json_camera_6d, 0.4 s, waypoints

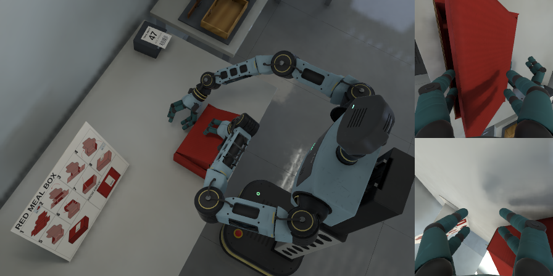R -122 -71 1684, -62 70 36, 76 42 50, 52, tips 19 -34 131, 19 34 131, -19 34 131, -19 -34 131. L 38 -7 1584, -43 15 89, -75 -61 -25, 85, tips 19 45 131, 19 -56 133, -19 -56 133, -19 45 130. Base. Camera 1594, 11 -37 -92
{"right": {"position": [-0.122, -0.071, 1.684], "rotation": [-0.194, -0.582, 0.789, 0.759, 0.421, 0.497], "gripper": 0.052, "thumb": [0.019, -0.034, 0.131], "index": [0.019, 0.034, 0.131], "middle": [-0.019, 0.034, 0.131], "ring": [-0.019, -0.034, 0.131]}, "left": {"position": [0.038, -0.007, 1.584], "rotation": [-0.507, 0.776, -0.377, -0.748, -0.612, -0.255], "gripper": 0.085, "thumb": [0.019, 0.045, 0.131], "index": [0.019, -0.056, 0.133], "middle": [-0.019, -0.056, 0.133], "ring": [-0.019, 0.045, 0.130]}, "base": [0.000, 0.000, 0.000]}

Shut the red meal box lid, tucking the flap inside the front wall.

{"right": {"position": [-0.123, -0.071, 1.685], "rotation": [-0.189, -0.587, 0.787, 0.756, 0.424, 0.498], "gripper": 0.052, "thumb": [0.019, -0.035, 0.131], "index": [0.019, 0.034, 0.131], "middle": [-0.019, 0.035, 0.131], "ring": [-0.019, -0.034, 0.131]}, "left": {"position": [0.038, -0.007, 1.584], "rotation": [-0.506, 0.776, -0.377, -0.747, -0.613, -0.257], "gripper": 0.073, "thumb": [0.019, 0.045, 0.131], "index": [0.019, -0.042, 0.133], "middle": [-0.019, -0.042, 0.133], "ring": [-0.019, 0.045, 0.131]}, "base": [0.001, 0.000, 0.000]}
